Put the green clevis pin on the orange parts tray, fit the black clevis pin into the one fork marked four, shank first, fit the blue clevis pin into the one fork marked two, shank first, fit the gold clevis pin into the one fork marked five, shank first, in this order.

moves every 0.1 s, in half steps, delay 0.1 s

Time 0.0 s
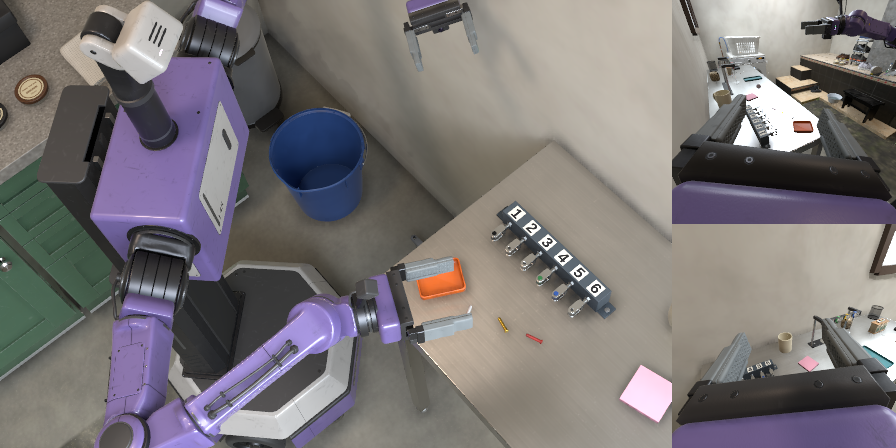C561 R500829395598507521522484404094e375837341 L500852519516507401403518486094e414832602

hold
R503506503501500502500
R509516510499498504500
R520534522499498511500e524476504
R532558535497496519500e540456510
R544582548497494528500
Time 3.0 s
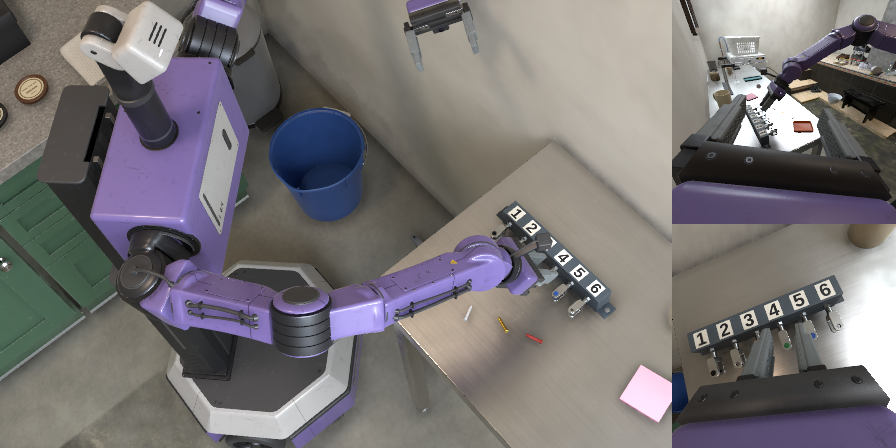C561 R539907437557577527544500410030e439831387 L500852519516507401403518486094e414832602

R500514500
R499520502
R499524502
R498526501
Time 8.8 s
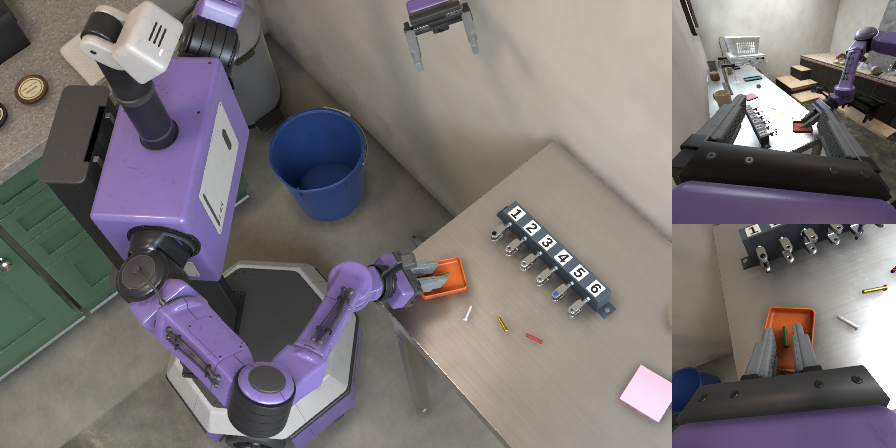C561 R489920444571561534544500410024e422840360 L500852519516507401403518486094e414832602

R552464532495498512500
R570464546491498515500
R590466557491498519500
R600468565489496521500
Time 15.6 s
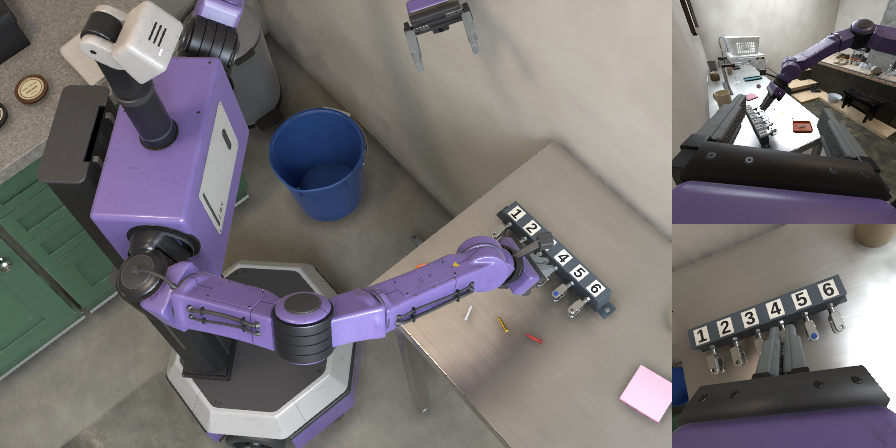C561 R539908438555579529547500412008e439834386 L500852519516507401403518486094e414832602

R500528500
R498526499
R499518498
R500510500
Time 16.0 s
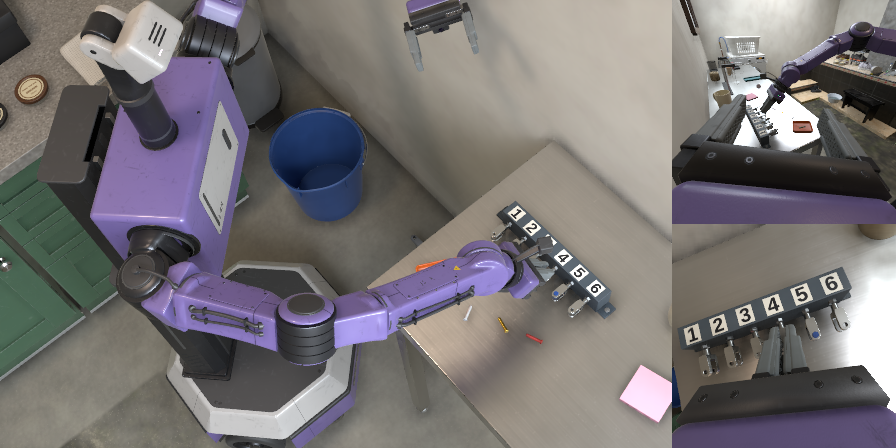C561 R539912438555579529547500412008e440837386 L500852519516507401403518486094e414832602

hold
hold
hold
hold
R500500500500500500507
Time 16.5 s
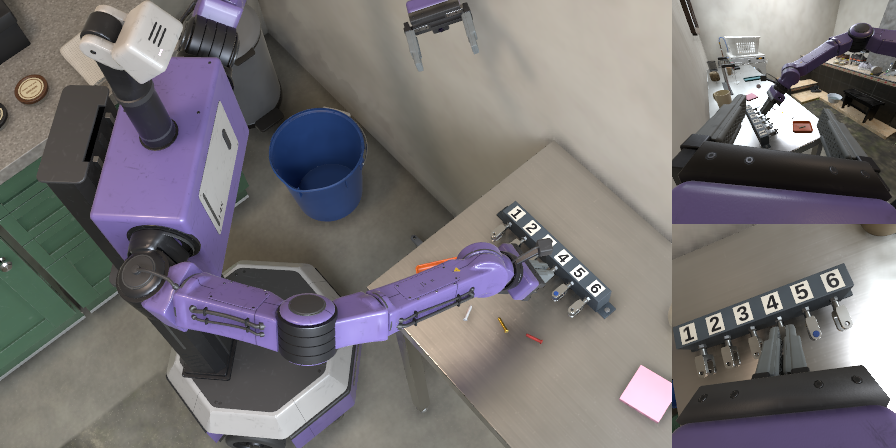C561 R539914438555578529547500412008e440838386 L500852519516507401403518486094e414832602

hold
hold
hold
R499498498500500500509
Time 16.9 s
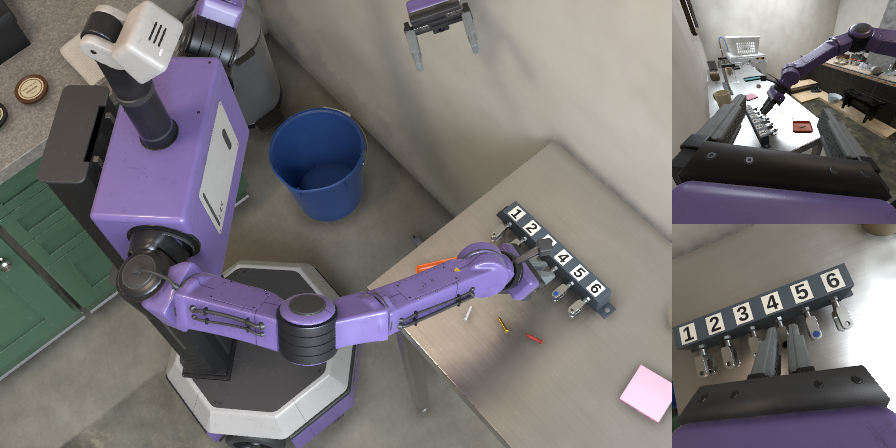C561 R539914438555578529547500412015e440838386 L500852519516507401403518486094e414832602

R503492495
R508486490
R517480477500502500500
R524478467
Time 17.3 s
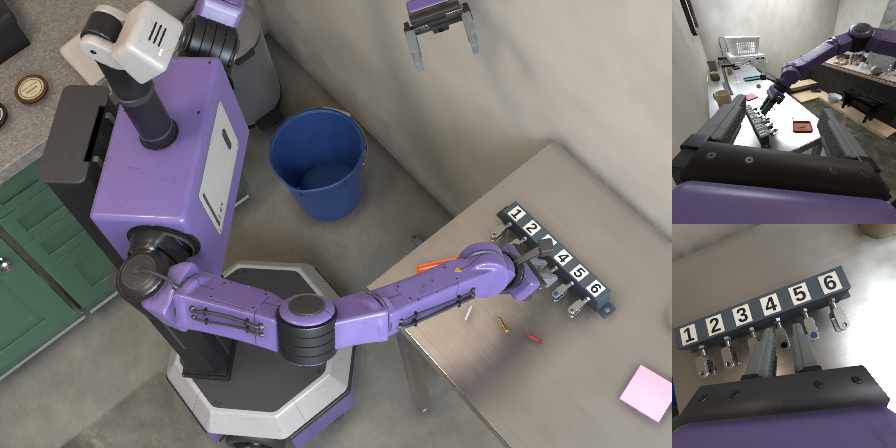C561 R539912437555578529547500412024e440837386 L500852519516507401403518486094e414832602

R529484459502504499500
R531490459
R523500469
R516504481
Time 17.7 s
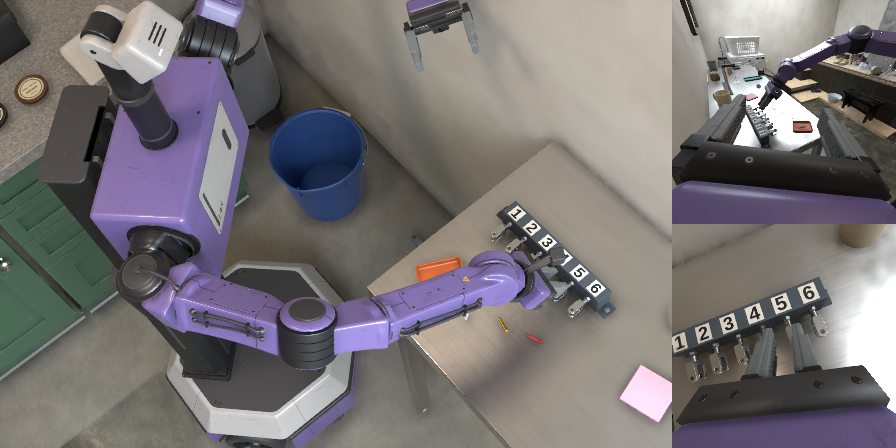C561 R543910432555578528545500411024e440839385 L500852519516507401403518486094e414832602

hold
hold
hold
hold
R499502498500502500487
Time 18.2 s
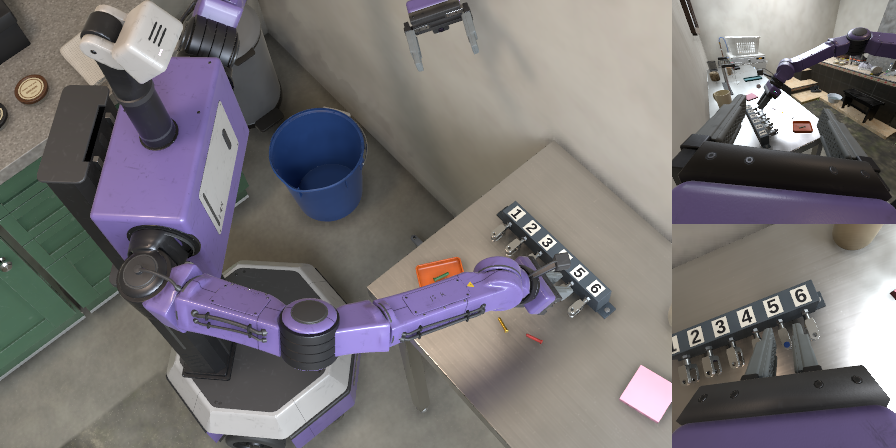C561 R545911429556578528545500411024e440841385 L500852519516507401403518486094e414832602

hold
R498504501
R498506501
R498510501
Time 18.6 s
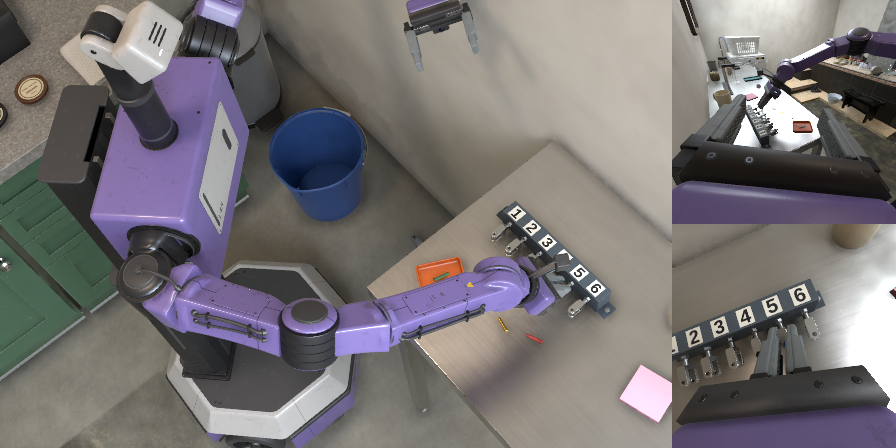C561 R545911429556578528544500410011e440841385 L500852519516507401403518486094e414832602

R500512500
R500512500
R500510500
R500508500
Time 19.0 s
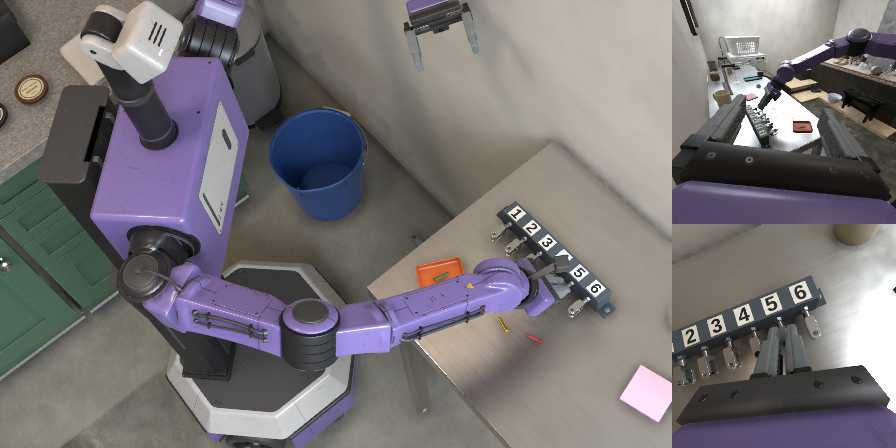C561 R545913429556578528544500410011e440842386 L500852519516507401403518486094e414832602

R500506500
hold
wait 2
R500502500500500500496
hold
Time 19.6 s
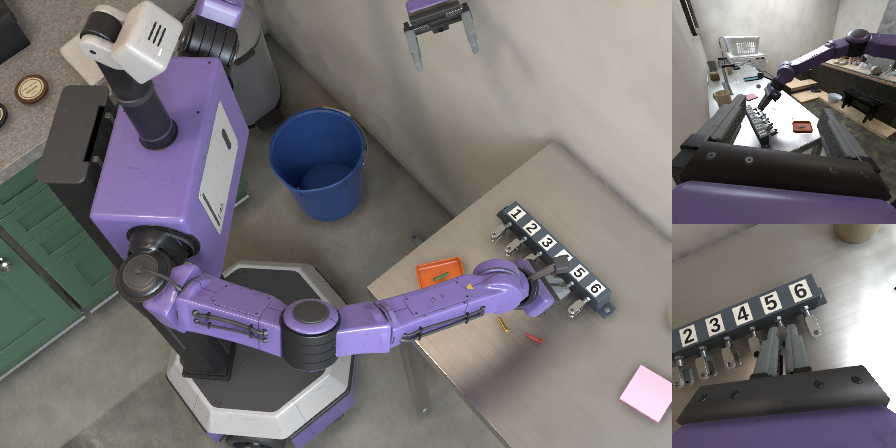C561 R545914429556578528544500410011e440843386 L500852519516507401403518486094e414832602

hold
hold
R500502500500500500497
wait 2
R500478500
R500456500
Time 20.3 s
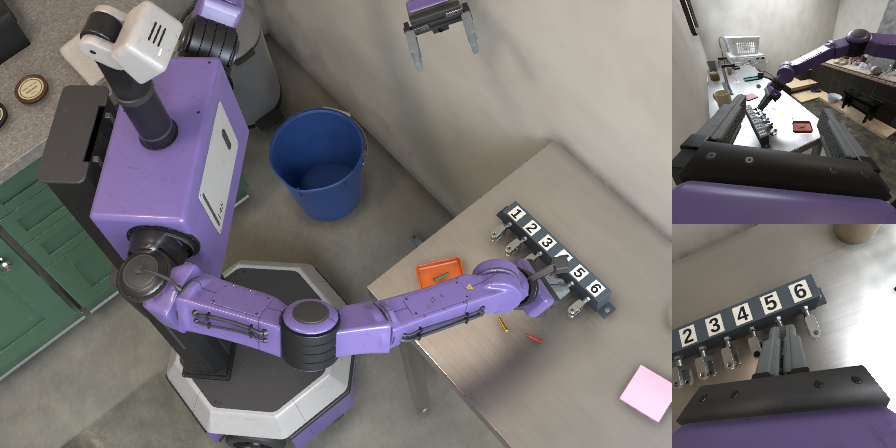C561 R545914429556578528544500410008e440843386 L500852519516507401403518486094e414832602

R500438500
R496438501
R492444508
R483456521e491458498
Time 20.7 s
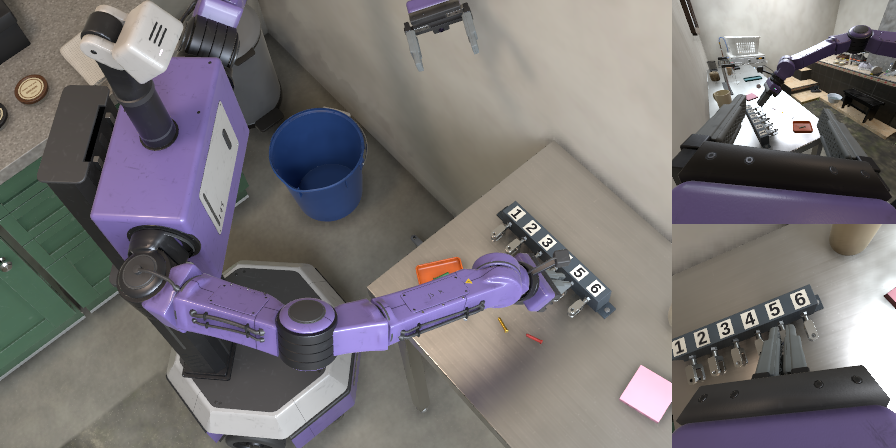C561 R545906429556578528544500410008e439838385 L500852519516507401403518486094e414832602

R466470544
R449482565
R432494586
R423504599
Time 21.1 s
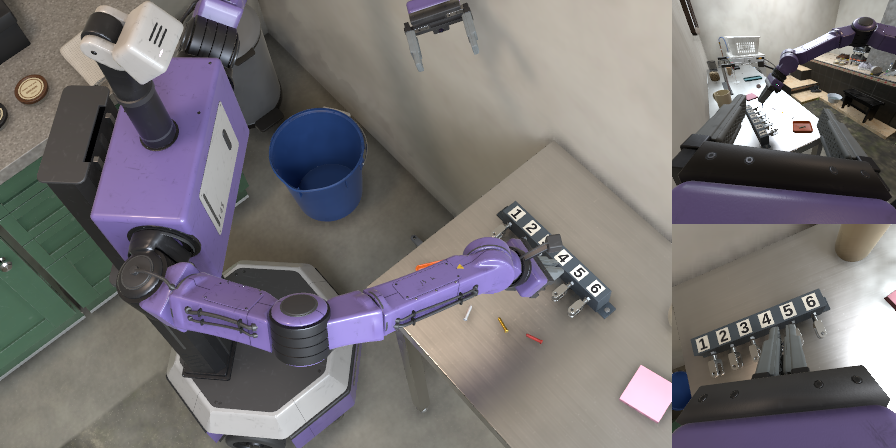C561 R541900435556578528544500410008e438831385 L500852519516507401403518486094e414832602

R424512595
R435518581
R453520558
R468522537
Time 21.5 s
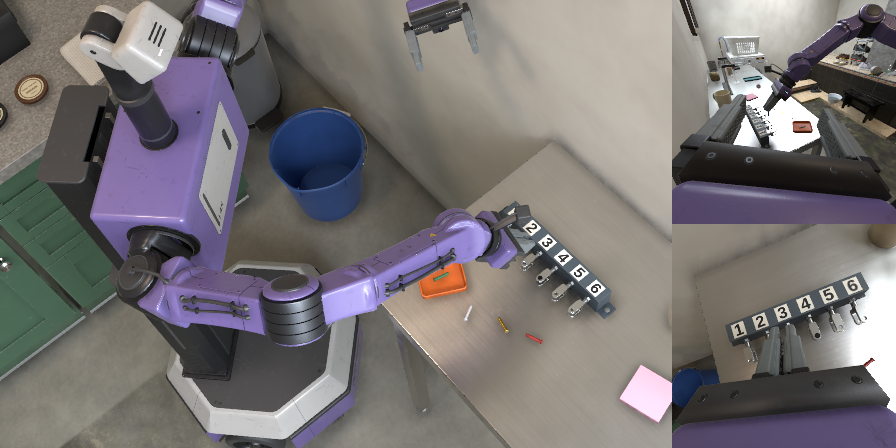C561 R530901449556578528544500410008e437823389 L500852519516507401403518486094e414832602

R482518519
R492514508
R497510503
hold
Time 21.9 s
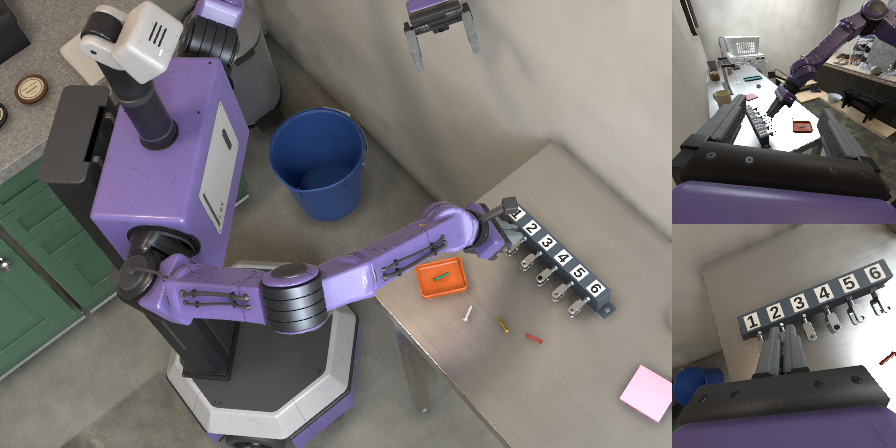C561 R526904454556578528544500410008e438821392 L500852519516507401403518486094e414832602

hold
hold
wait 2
R500502500
R500506500
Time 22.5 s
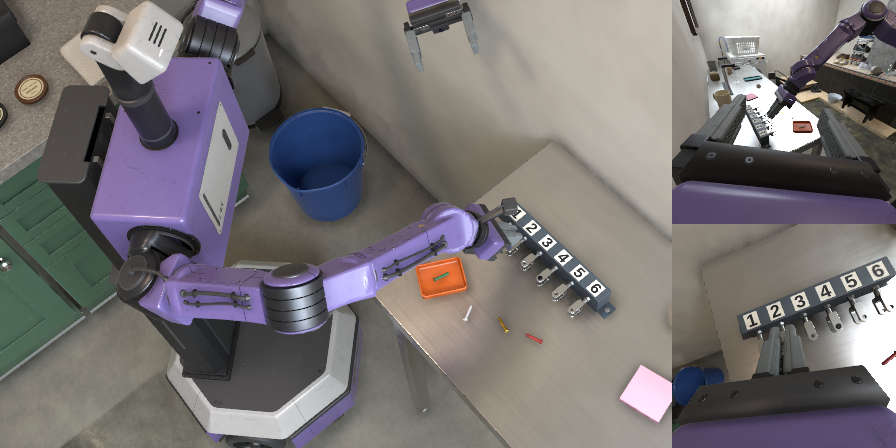C561 R526905454556578528544500410008e438821392 L500852519516507401403518486094e414832602

R500508500
R499510498
R499508498
hold
